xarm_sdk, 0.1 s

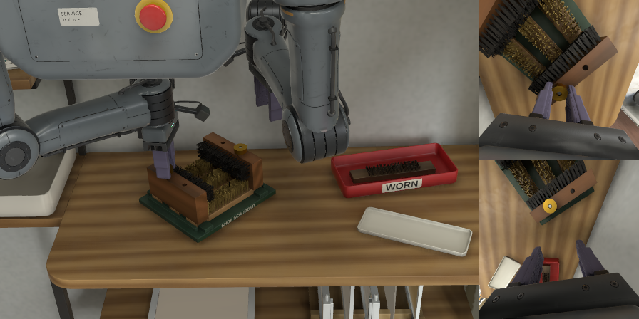R 425 -169 189, 0 0 -100, 90 43 0, 60. L 309 46 113, 1 0 -100, -99 13 0, 27. Base. Camera -925 -237 985, 82 8 -57, 7 -100 -5
right.set_servo_cartesian([424.8, -168.7, 189.4, -179.9, 0.0, 115.6])
right.set_gripper_position(544)
left.set_servo_cartesian([309.1, 45.5, 113.5, -179.7, 0.2, -97.3])
left.set_gripper_position(243)
base.move(0.0, 0.0, 0.0)

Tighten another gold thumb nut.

right.set_servo_cartesian([424.8, -169.1, 189.6, -179.9, 0.1, 115.6])
left.set_servo_cartesian([308.1, 45.9, 113.6, -180.2, 0.2, -124.3])
left.set_gripper_position(0)
